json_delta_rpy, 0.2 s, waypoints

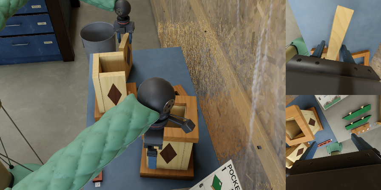R 871 -172 512, 0 0 -100, 0 -100 0, 110. L 623 686 241, 0 0 -100, 100 -5 0, 53. Camera 901 -590 1175, -10 67 -73, 99 12 -2

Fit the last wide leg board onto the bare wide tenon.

{"right": {"position": {"x": -0.1, "y": 0.0, "z": 0.1}}, "left": {"position": {"x": 0.1, "y": -0.4, "z": -11.5}, "rotation": {"roll": 0.0, "pitch": 0.0, "yaw": -0.4}, "grip": 0.12}}
